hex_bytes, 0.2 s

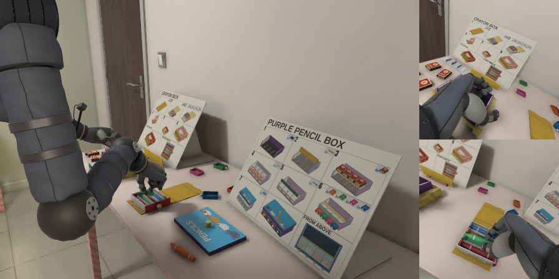R -199 447 897, -21 94 25, 77 1 63, 2, tips 17 33 125, 16 54 126, 6 44 65, -10 42 58, -22 41 52. L -350 371 1126, 81 57 -13, -16 0 -99, 46, tips 15 -16 124, 21 -77 125, 4 -77 125, -12 -78 122, -27 -80 109. Base. Camera 506, 0 29 96, 100 0 0

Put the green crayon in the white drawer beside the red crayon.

7E77FE83D7FD7E8821FFF7FB8037FF8007F37F380080E7F58048097F480080080080080080080080080085F800800800800800800800800800800800800800800800800800800
